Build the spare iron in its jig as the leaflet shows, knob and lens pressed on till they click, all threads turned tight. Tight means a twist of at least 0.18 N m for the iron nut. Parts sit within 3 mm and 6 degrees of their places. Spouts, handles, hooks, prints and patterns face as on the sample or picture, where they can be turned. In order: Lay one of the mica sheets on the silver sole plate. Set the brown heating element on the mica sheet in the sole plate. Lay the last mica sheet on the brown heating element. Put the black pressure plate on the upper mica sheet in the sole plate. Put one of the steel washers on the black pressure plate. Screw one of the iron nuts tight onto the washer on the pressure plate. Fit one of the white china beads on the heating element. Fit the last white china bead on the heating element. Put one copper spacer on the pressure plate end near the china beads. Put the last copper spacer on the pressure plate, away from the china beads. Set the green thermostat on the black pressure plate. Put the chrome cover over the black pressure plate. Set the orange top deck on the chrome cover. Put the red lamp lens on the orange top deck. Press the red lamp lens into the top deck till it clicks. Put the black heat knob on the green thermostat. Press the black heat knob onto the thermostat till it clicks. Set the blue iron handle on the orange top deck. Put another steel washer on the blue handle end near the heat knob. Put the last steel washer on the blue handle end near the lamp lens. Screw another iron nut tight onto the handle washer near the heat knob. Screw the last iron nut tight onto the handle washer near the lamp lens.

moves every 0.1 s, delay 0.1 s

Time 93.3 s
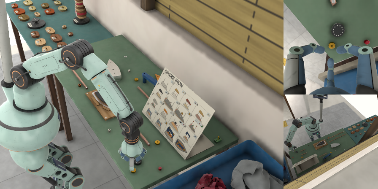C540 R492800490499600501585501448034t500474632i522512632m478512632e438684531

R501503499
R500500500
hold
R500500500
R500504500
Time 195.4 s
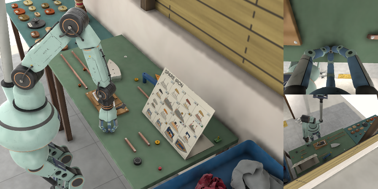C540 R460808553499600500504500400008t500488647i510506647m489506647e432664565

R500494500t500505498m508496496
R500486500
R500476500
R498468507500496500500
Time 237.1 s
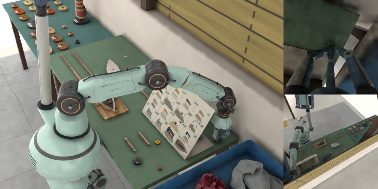C540 R596804536499600500530501405002t500491647i508504648m492504648e517708532

R500500500
R500496500
R500490500i493497496
R500478500
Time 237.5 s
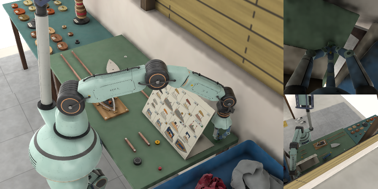C540 R596803536499600500530501405001t500491646i508504647m493504647e517707532

R500466500
R500455500
R500449500
R500445500
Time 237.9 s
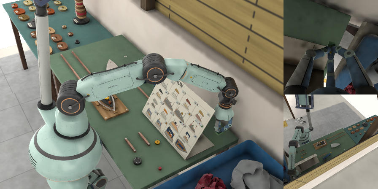C540 R596787536500600500530501405001t500491646i508504647m493504647e514700532

R500446500
R500446500
R498447500499499500500
R494447502499497500500
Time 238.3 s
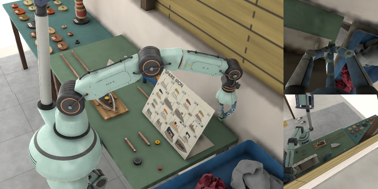C540 R596763536500600500530500405001t500491646i508504647m493504647e511691531

R488448504500494501500
R479453507500489501500
R471458510500484500500
R461468513500480500500
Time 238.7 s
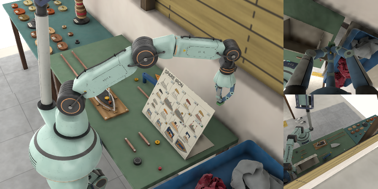C540 R589742538500600500542500409001t500491646i508504647m493504647e504680532

R454477515500476501500
R451487516500474501500
R450494517500473501500
R449498517500473501500
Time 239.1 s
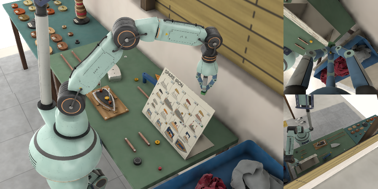C540 R569733545500600500572500430001t500491646i508504647m493504647e486661535

R448499517500473501500
R448500517500473501500
R449501518500473501500
R450501519500473501500
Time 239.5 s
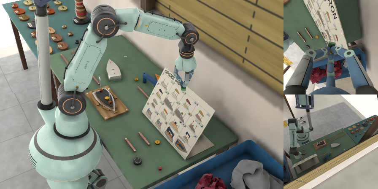C540 R546733553500600500594500466001t500491646i508504647m493504647e467648536

R450502519500473501500
R450504520501472501500
R450505522501472501500
R452506523500473501500
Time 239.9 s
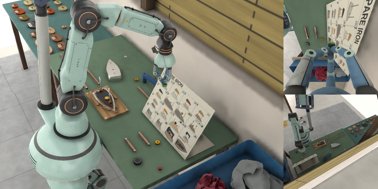C540 R524735561500600500600500507001t500491646i508504647m493504647e450642535

R452507524500472501500
R453509525500472501500
R455510526500472501500t500505497i494496496m506495496
R455512528500472501500
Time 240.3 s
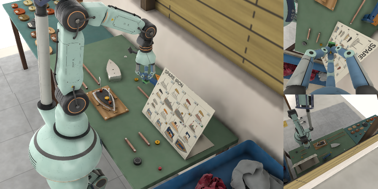C540 R503738572500600499588500548001t500491646i508504647m493504647e438639531

R457514528501472501500
R458515530501472501500
R459517531500472501500
R461519532500473501500
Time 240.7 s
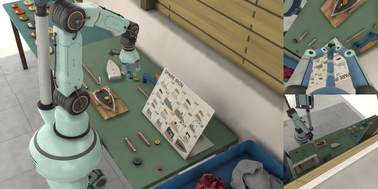C540 R485744584501600499560500580002t500491646i508504646m492504647e435639528

R461520534501473501500
R463520534501474501500
R464522533500474502500
R465525532500475501500
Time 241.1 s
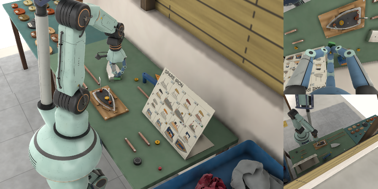C540 R468753598501600499523501597002t500491646i508504646m492504647e439640533

R468529530501477501500
R472533526501480501500
R477536522501483501500
R482538518501487501500
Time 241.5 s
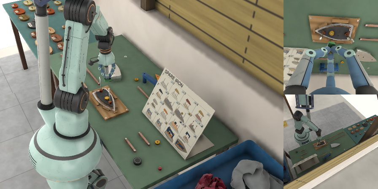C540 R455766609500600499490501599001t500491646i508504646m492504647e442643547

R485540514501490501500
R490541510501493500500i494497497m507497496
R494540506500495500500
R496532503
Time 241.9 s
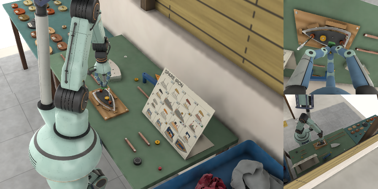C540 R449784615500600499476501597001t500491646i508504647m493504647e445649564

R498522501
R500511500
hold
R500500500
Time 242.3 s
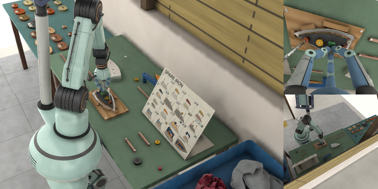C540 R448792616500600499474501597002t500491646i508504647m493504647e446654573

hold
hold
R500502499501502500500
R499504497502505500500
R499505497
